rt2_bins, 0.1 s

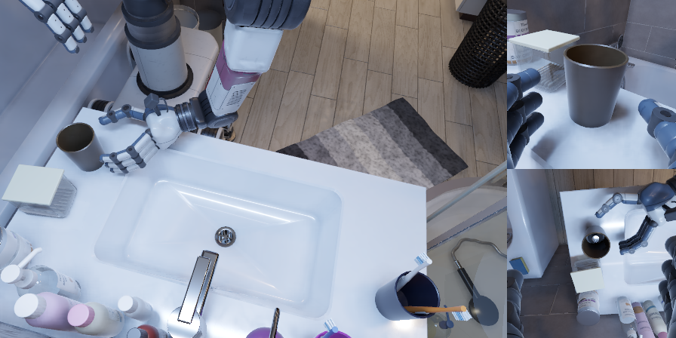R 457 57 1117, 0 0 -100, 0 100 0, 126, tips 0 -75 145, 23 74 147, 0 74 147, -23 74 147. L 487 113 870, 52 -84 -13, -85 -53 0, 90, tips 0 54 145, 23 -54 147, 0 -54 147, -23 -54 147. Camera 802 463 1466, -48 -7 -87, -24 97 5

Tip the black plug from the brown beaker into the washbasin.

0 128 128 128 128 128 128 0 128 128 128 128 128 128 128 128 128 128 128 128 133 119 127 128 128 128 72 128 125 128 128 130 128 128 130 128 128 130 128
